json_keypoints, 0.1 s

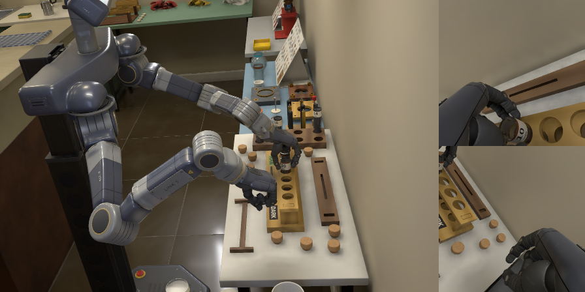R 512 -381 217, 0 0 -100, 91 40 0, 0, tips 17 47 121, 21 73 125, 5 33 83, -10 40 66, -21 39 59. L 592 -34 116, -1 2 -100, -94 -33 1, 32, tips 15 -21 125, 24 -68 126, 6 -68 126, -10 -43 56, -22 -41 51. Base. Camera 553 -1297 929, -11 86 -50, 99 7 -11
{"right": {"points": [511.3, -380.8, 337.1, 502.4, -384.7, 217.0, 520.7, -376.6, 217.1], "thumb": [17.2, 47.4, 121.4], "index": [21.3, 72.8, 125.4], "middle": [4.9, 32.8, 82.8], "ring": [-9.6, 40.3, 65.9], "little": [-21.1, 38.9, 59.4]}, "left": {"points": [593.5, -36.1, 235.9, 567.5, -42.7, 116.1, 616.7, -25.6, 115.8], "thumb": [14.7, -20.8, 124.7], "index": [24.1, -67.8, 125.8], "middle": [5.8, -68.1, 125.5], "ring": [-10.2, -42.9, 55.7], "little": [-21.7, -41.4, 51.2]}, "base": [0.0, 0.0, 0.000]}

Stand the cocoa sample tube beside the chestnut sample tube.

{"right": {"points": [511.2, -380.8, 337.1, 502.1, -384.9, 217.1, 520.8, -376.6, 217.1], "thumb": [15.1, 47.9, 120.5], "index": [21.2, 72.6, 125.4], "middle": [5.3, 32.9, 82.5], "ring": [-9.6, 40.5, 65.9], "little": [-20.9, 38.8, 59.4]}, "left": {"points": [593.6, -36.2, 257.1, 559.9, -45.4, 137.4, 624.5, -23.2, 137.0], "thumb": [14.8, -14.7, 124.7], "index": [24.1, -78.0, 125.8], "middle": [5.8, -78.4, 125.5], "ring": [-10.2, -40.3, 60.4], "little": [-21.7, -40.4, 54.2]}}
